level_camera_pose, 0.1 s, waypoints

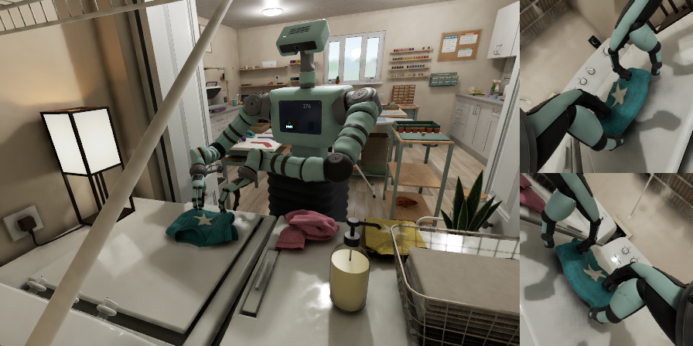R -234 410 798, 0 95 -32, 2 -32 -95, 40, tips 12 13 105, 17 65 105, 3 66 105. L -129 411 766, -20 95 -24, 64 31 71, 40, tips 13 -13 104, 18 -66 106, 3 -65 105. Base. Camera 470, -2 35 94, 100 6 0
R442603449500595468502468405040t500500500i500500500m500500500 L468603441480595476564531571040t500500500i500500500m500500500 B500500500

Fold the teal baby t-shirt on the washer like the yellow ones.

R441597449496596473499473404040i500501500 L469597440486597480564524573040m500499500 B500500499
